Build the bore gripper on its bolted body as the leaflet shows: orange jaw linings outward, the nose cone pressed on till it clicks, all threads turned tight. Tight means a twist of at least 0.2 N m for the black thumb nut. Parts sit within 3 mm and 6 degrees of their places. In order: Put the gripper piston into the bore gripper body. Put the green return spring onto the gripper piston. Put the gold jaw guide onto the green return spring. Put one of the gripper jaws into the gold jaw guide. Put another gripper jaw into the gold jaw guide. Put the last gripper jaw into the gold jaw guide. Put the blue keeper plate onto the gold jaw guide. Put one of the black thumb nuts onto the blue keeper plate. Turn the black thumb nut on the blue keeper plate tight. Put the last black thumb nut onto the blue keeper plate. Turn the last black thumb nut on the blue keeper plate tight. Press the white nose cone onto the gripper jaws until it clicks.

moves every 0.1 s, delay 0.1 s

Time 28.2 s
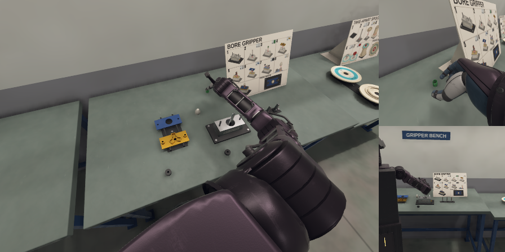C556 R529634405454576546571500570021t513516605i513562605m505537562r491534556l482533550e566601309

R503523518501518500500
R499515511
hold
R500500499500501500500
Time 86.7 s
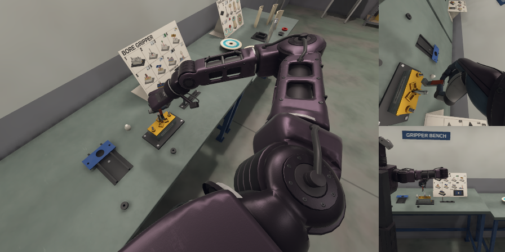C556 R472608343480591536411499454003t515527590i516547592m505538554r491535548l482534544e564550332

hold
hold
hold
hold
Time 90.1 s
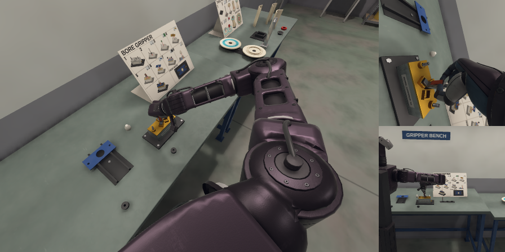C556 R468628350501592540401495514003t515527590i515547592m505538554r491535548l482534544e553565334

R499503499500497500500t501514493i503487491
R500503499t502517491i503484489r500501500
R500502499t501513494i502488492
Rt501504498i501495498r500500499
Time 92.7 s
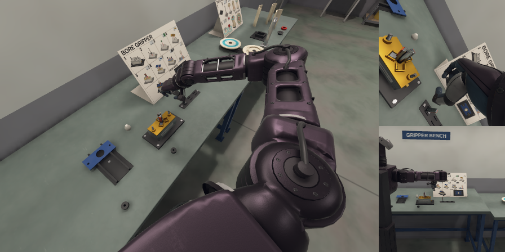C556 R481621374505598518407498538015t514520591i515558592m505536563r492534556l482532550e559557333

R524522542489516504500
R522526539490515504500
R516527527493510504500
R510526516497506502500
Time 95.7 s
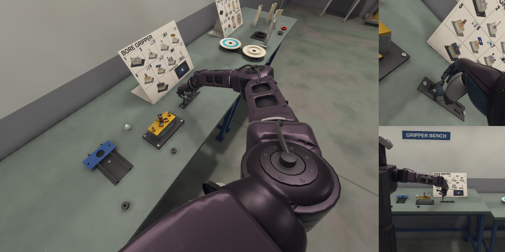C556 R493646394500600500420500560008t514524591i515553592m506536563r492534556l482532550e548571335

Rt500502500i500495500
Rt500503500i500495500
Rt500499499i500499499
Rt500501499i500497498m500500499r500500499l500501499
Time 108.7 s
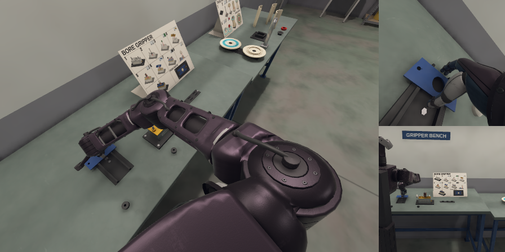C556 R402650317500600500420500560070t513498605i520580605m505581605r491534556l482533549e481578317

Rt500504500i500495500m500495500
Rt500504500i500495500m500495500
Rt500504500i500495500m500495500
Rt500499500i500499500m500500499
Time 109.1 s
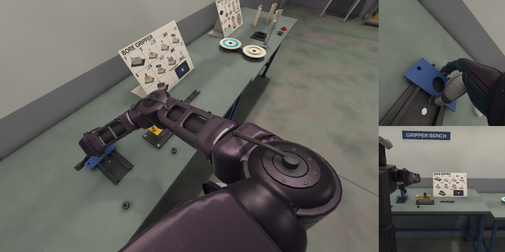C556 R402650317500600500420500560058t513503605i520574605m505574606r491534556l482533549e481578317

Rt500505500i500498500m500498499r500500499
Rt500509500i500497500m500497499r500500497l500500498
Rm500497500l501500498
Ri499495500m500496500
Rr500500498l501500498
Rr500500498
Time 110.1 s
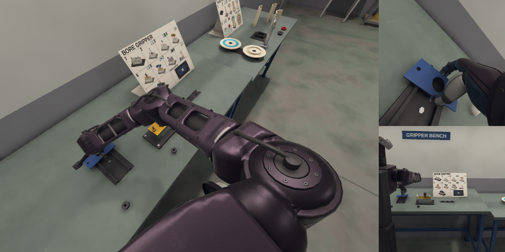C556 R403645317500600500420500560056t513504604i520573605m505573605r492534551l482533545e482576318

R526454513e526465528
R536459517e536469529
R541465520i500496500r500501499e542473527
R545471522e547477524
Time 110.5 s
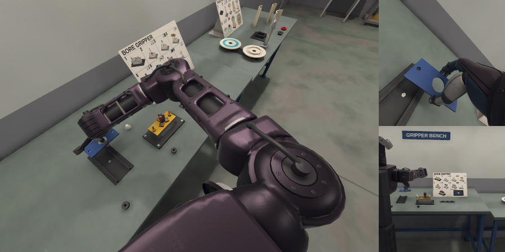C556 R415628323499600500420499560056t513504604i520573605m505573605r492535549l482534544e493563329

R546476523e549479520
R548479524e552483516
R549482524e553485512
R550485524e555486508
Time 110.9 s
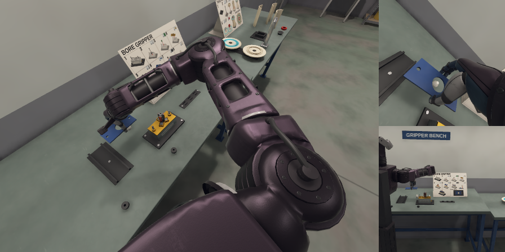C556 R434618333499600500420499560056t513504604i520573605m505573605r492535548l482534544e513555338

R551489525
R550492525
R549497524
R546503522e546498492
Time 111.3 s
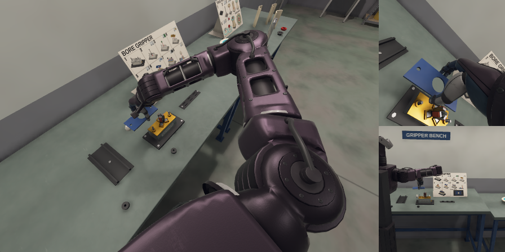C556 R455615344500600500420499560056t513504604i520573605m505573605r492535548l482534544e536551339

R539511519e538501492
R523518511e520507496
R509521504e505510498
R501515500e500507500
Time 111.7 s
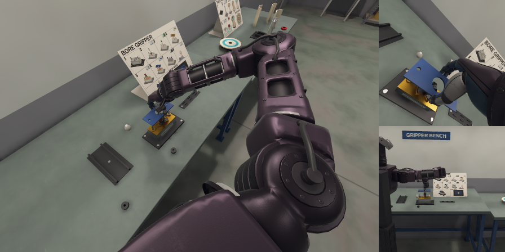C556 R469620351500600500420500560056t513504604i520573605m505573605r492535548l482534544e551551336

hold
hold
hold
hold
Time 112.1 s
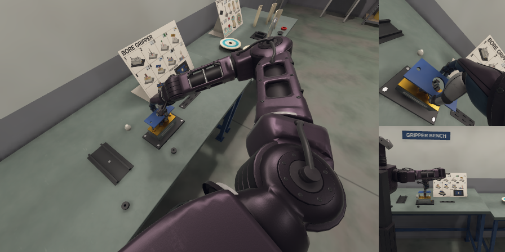C556 R469623351500600500420500560056t513504604i520573605m505573605r492535548l482534544e551553336

hold
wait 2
R499500499499500502500
R499501500499501503500
R500503500499501502500
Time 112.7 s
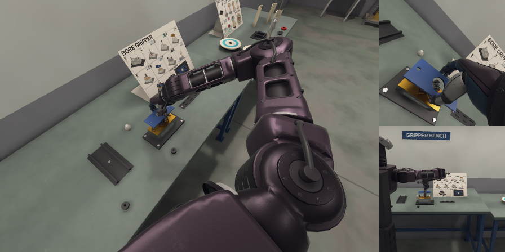C556 R469623351498600499420499560056t513504604i520573605m505573605r492535548l482534544e551554336

R500505499
R500508499
R499510499
R499510499
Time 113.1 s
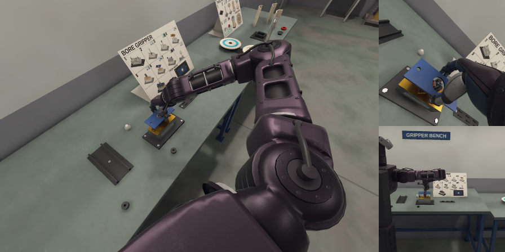C556 R469626351497600499420499560056t513504604i520573605m505573605r492535548l482534544e551555336

R500509498
R500507498
R500505499
R500504499
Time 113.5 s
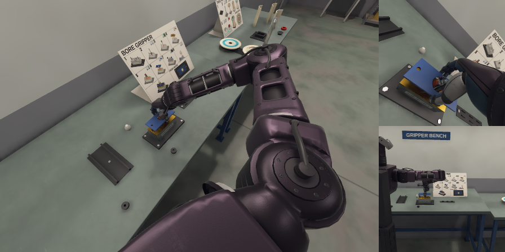C556 R469629351497600499420499560056t513504604i520573605m505573605r492535548l482534544e550558336

R500503499
hold
R499500499
hold
hold
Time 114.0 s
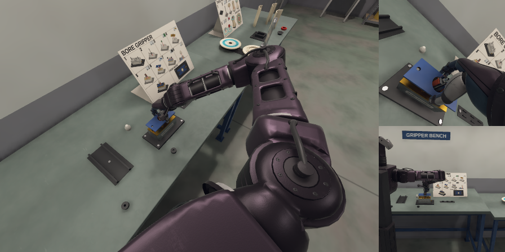C556 R469631351497600499420499560056t513504604i520573605m505573605r492535548l482534544e550559336

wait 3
R500502498
R500504498
R500506499
R500506499
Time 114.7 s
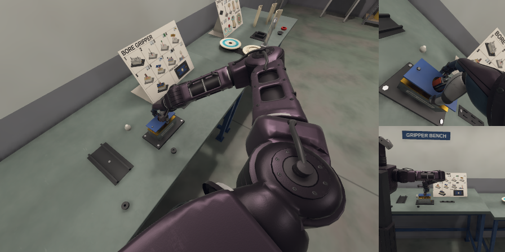C556 R469632351497600499420499560056t513504604i520573605m505573605r492535548l482534544e550559336

R500505498
R499504499
R499502499
hold
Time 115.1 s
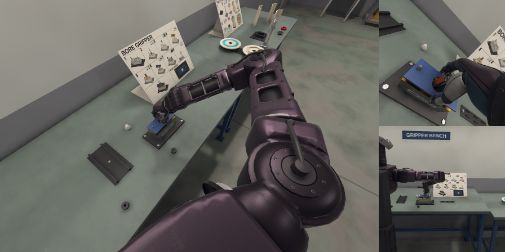C556 R469635351497600499420499560056t512504604i520573605m505573605r492535548l482534544e549561336

hold
Rt501504500i500498500m500498500
Rt500501500i500499500m500499500
Rt500498500i500502500m500502500
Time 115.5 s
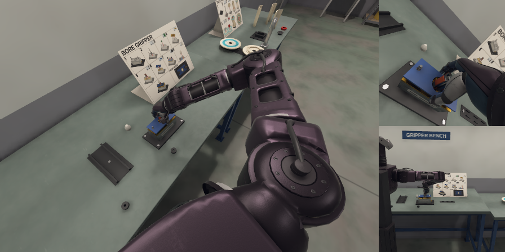C556 R469635351497600499420499560057t513503604i520573605m505573605r492535548l482534544e549561336

Rt500496500i500505500m500505500
Rt500495500i500507500m500507500r500500502l500500501
R500500499500500499500t500497500m500505500r500500503l500498502
R500500499l500499504
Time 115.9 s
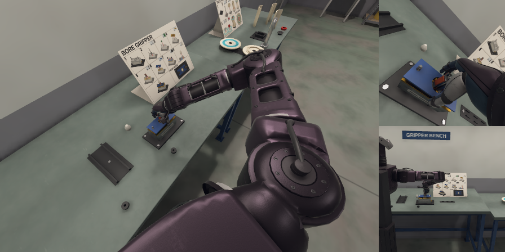C556 R469634351497600499420499560068t513499604i520579605m505579605r492535549l482534544e549561336

Rr500500503
Rl500500503
hold
Rr500500502
Rl500500501
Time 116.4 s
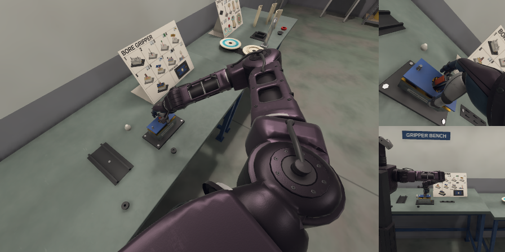C556 R469635351498600498420499560069t513498604i520580605m505580605r492535554l482533549e549561336

hold
R500491499t500513500i500488500m500488500r500499501
R500477498
R500466498t500511500i500489500m500489500r500499501e506478500
R500462497500499500500t500506500i500497500m500497500r500499500e508477499
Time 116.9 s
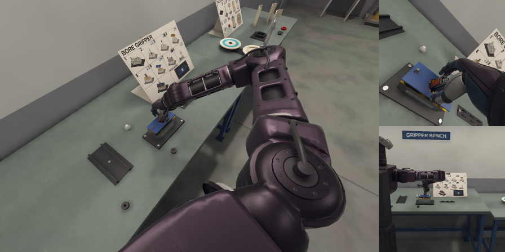C556 R469629351498600498420499560048t513509605i520569605m505569605r492534555l482533550e550559336

R503465489500494500500t500502500i500498500m500498500
R510472475500486500500t501509499i500495499m500495499r500500499
R517485463500479499500t500499500i500499500m500499500r500500501
R520500455501474499500t500498500
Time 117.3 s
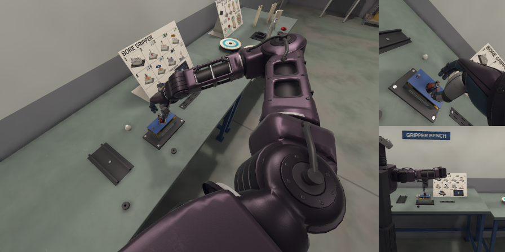C556 R472616345498600499413499549036t513516604i520565605m505565605r492534555l482533550e556551335

R520516453501471499500
R518530456500470499500t500499500
R514540465500470499500r500500499
R511548474500470499500e492516503
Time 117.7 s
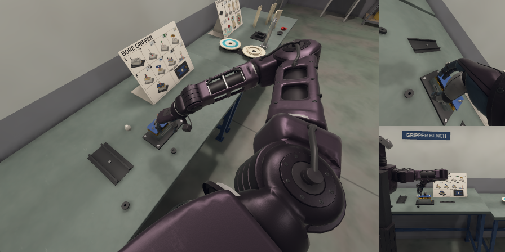C556 R480624327500600500400500510041t513512604i520566605m505566605r492534556l482533550e564553332

R506548483500475500500e488518505
R503542491500484500500e487520504
R501528496501492500500e491515502
R500513498e498509500
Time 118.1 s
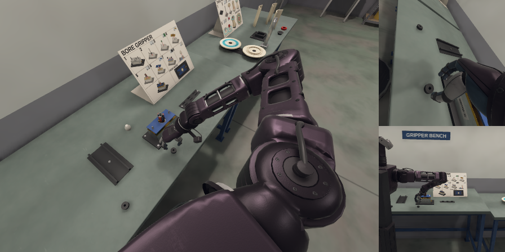C556 R483642321500600500402500479041t513512604i520566605m505566605r492534555l482533550e559560333

R500503498500499500500e501504499
Re502501499
hold
R499500499
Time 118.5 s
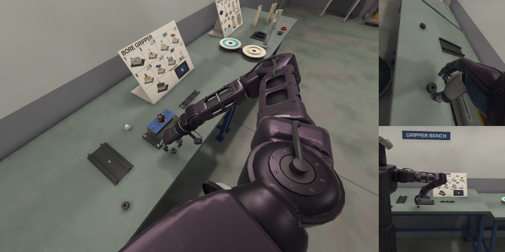C556 R483644321500600500403500478041t513512604i520566605m505566605r492534555l482533550e559562333

hold
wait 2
R499509499
R498519500
R498522500
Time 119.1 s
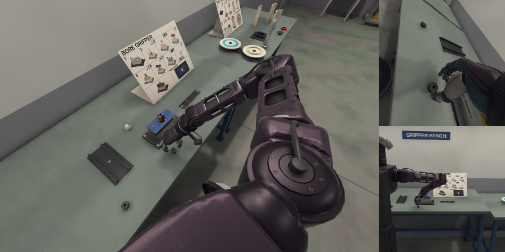C556 R482646321500600500403500478041t513512604i520566605m505566605r492534555l482533550e558563333

R498518500
R499510499
hold
hold
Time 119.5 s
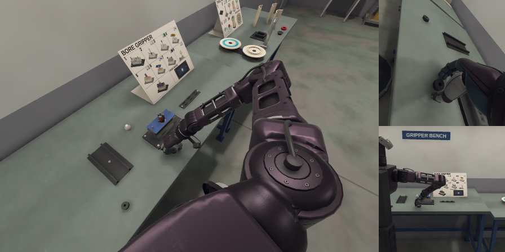C556 R482653321500600500403500477041t513512604i520566605m505566605r492534555l482533550e555567333

Rt500505500i500495500m500495500
hold
Rt500505500i500495500m500495500
Rt500504500i500494500m500495500
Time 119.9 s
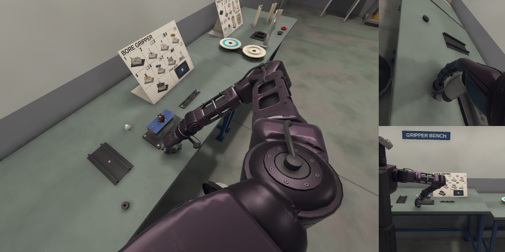C556 R482653321500600500403500478033t513516604i520562605m505562605r492534555l482533550e555567333

Rt500504500i500495500m500495500
Rt500504500i500494500m500495500
Rt500504500i500494500m500495500
Rt500504500i500494500m500495500
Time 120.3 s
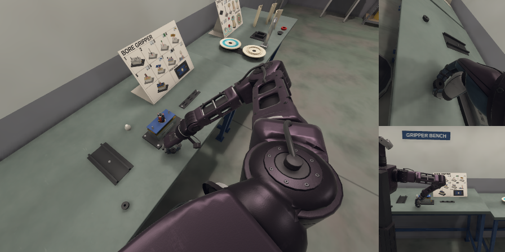C556 R482653321500600500403500478023t513520605i520556606m505556605r492534555l482533550e555567333

Rt500501500i500498500m500499500
Rt500507499i499497499m500498499
Rt501512497i499495498m500497498r500500498l501500498
Rt501514497i499494498m500495498
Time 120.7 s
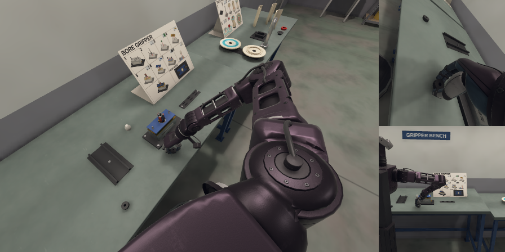C556 R482652321500600500403500478022t513520605i520554606m505555605r492534555l482533550e555567333

Rr500500497
Rt501513497i499492498m500493498l501500498
Rr500500498
Rr500500498l500500498
hold
R500498499r500500498l500500498
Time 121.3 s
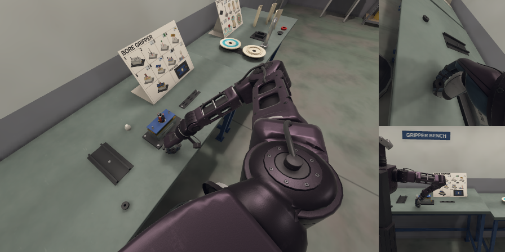C556 R482653321500600500403500478020t513522605i521554606m505554605r492533551l483533546e555567333

R499485500500496500500
R497471502500492500500r500501498l500501498e502479503
R493463504501485500500e503480502
R490461506500479499500e499486502
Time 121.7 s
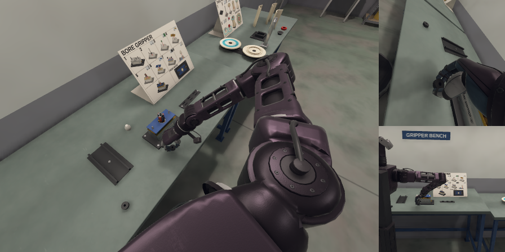C556 R481645322500600500405500470020t513522605i521554606m505554605r492534549l482534544e556562334

R484459511500475499500e489487505
R479460515499473500500r499501499l500501499
R473464520499472500500
R469470524500472500500
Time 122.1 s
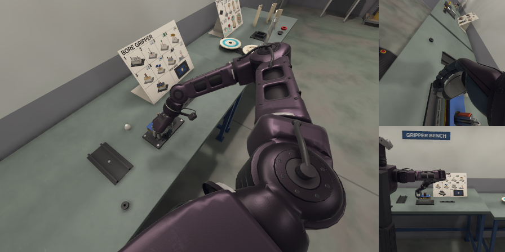C556 R474628328500600500422500438020t513522605i521554606m505554605r492535548l482535543e552557336

R468482524500475500500
R470494523500478500500
R478507516500485500500
R489517507501492500500e475509500
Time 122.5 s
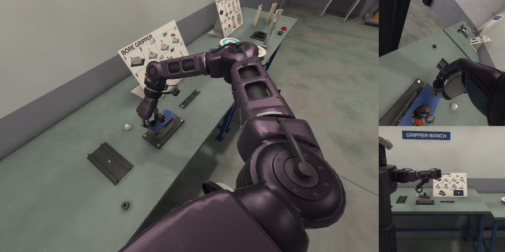C556 R462622338500600499448499415020t513522605i521554606m505554605r491535547l482535543e534558339

R497516502
R500507500
hold
hold
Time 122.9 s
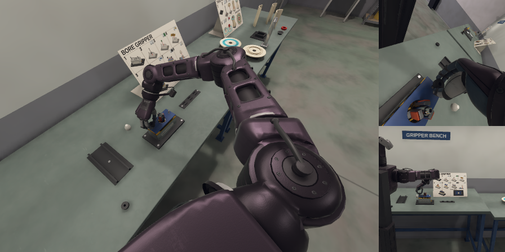C556 R460627339500600500451500413020t513522605i521554606m505554605r491535547l482535543e527561339

hold
Rt502513497r500501499
hold
hold
R499500498
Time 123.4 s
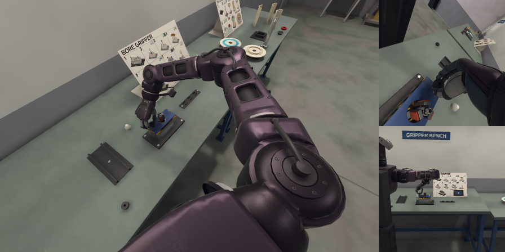C556 R460627339500600500451500413020t514521605i521554606m505554605r491536547l482535542e527560339

R499501498
R499502499
R500502499
R500503498
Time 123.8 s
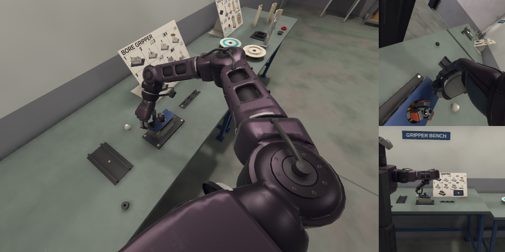C556 R460627339500600500451500413020t514521605i521554606m505554605r491536547l482535542e527561339

R500504498
hold
hold
hold
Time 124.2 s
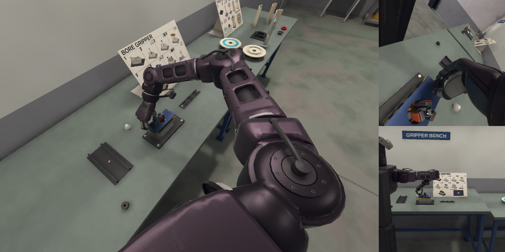C556 R460629339500600500451500413020t514521605i521554606m505554605r491536547l482535542e527562339

R500501499t501516495i498491497
R500502499t501517495
R500503499
R499502499500504500500m499493497
R499502499500523500500t500516495
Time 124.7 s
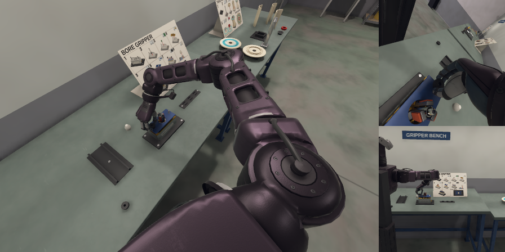C556 R460630339500600500451500413019t514522605i520554606m505554605r491536547l482535542e526562339

R499501499500543500500e531490501
R500500499501549500500
R499500500501545500500
R499500500500539501500e508473501
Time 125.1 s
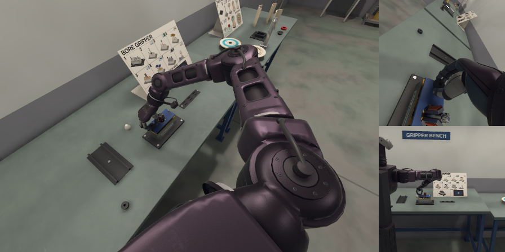C556 R460630339501600501415501447019t513522604i520553606m505554605r491536547l482535542e536559339

R499500500499531501500
R499500499499525500500e496478500
R499500499500522500500
R499500498500521500500
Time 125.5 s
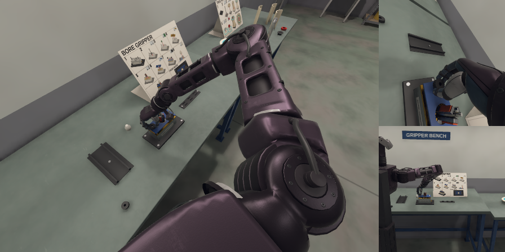C556 R460631339501600500400501491019t513522604i520553605m505554605r491536547l482535542e537548339

R499500499500522500500
R500501499500533500500
R500501500500546500500e506533497
R500500501501554500500
